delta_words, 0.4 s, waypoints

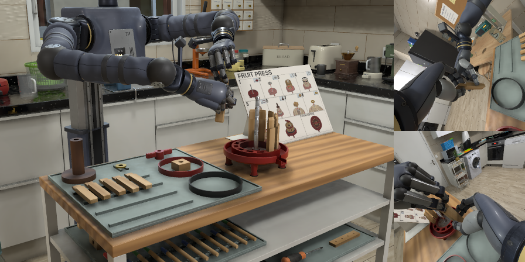R 69 255 1213, 28 58 77, 94 0 -35, 17, tips 15 29 124, 24 61 125, 6 61 125, -10 42 56, -22 42 51. L 74 201 1243, 21 88 -42, 33 34 88, 9, tips 15 -35 124, 22 -59 123, 4 -59 122, -10 -40 66, -21 -39 59. Base. Camera 499, 0 27 96, 100 0 0

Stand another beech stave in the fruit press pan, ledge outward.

R right 0 close 15t501514496i499493498m500492497r500499501l500500500 L right 0 close 9t500483496i499506498m500507497r500500500l500500500 B500500500
